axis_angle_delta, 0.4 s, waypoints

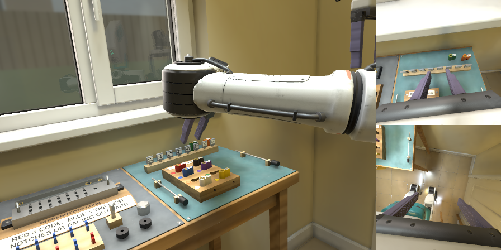R 304 -205 1145, 0 0 -100, 0 -100 0, 128. L 661 182 944, 55 2 -83, 5 -100 0, 48. Base. Camera -37 627 1174, 83 -52 -22, -55 -83 -9

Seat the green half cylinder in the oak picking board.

right position: 0.0 0.0 0.0; rotation: 0.83 0.56 0.01 0.1
left position: 8.4 -6.3 -2.4; rotation: -0.04 -0.91 0.41 2.7
base: 0.0 0.0 0.0
